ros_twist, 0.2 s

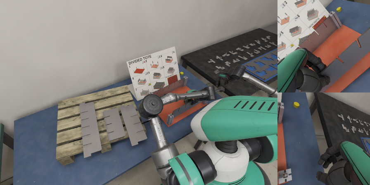R 487 -374 142, -6 3 -100, 84 -54 -7, 13, tips 15 33 124, 23 61 126, 6 61 125, -10 40 66, -22 39 59. L 458 -136 115, -1 -1 -100, -100 1 1, 0, tips 15 -39 124, 21 -54 125, 4 -52 124, -12 -49 121, -27 -51 109. Base. Camera 9 408 858, 64 -26 -72, -38 -93 -1

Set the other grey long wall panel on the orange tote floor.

right_twist: {linear: {x: 0.000, y: 0.000, z: 0.000}, angular: {x: 0.00, y: 0.00, z: 0.00}}
right_gripper: {position: 0.014}
right_thumb: {thumb_x: 0.000, thumb_y: 0.000, thumb_z: 0.000}
right_index: {index_x: 0.000, index_y: 0.000, index_z: 0.000}
right_middle: {middle_x: 0.000, middle_y: 0.000, middle_z: 0.000}
right_ring: {ring_x: 0.000, ring_y: 0.000, ring_z: 0.000}
right_little: {little_x: 0.000, little_y: 0.000, little_z: 0.000}
left_twist: {linear: {x: 0.002, y: 0.005, z: -0.050}, angular: {x: 0.00, y: 0.00, z: 0.00}}
left_gripper: {position: 0.000}
left_thumb: {thumb_x: 0.000, thumb_y: 0.000, thumb_z: 0.000}
left_index: {index_x: 0.000, index_y: 0.000, index_z: 0.000}
left_middle: {middle_x: 0.000, middle_y: 0.000, middle_z: 0.000}
left_ring: {ring_x: 0.000, ring_y: 0.000, ring_z: 0.000}
left_little: {little_x: 0.000, little_y: 0.000, little_z: 0.000}
cmd_vel: {linear: {x: 0.000, y: 0.000}, angular: {z: 0.00}}
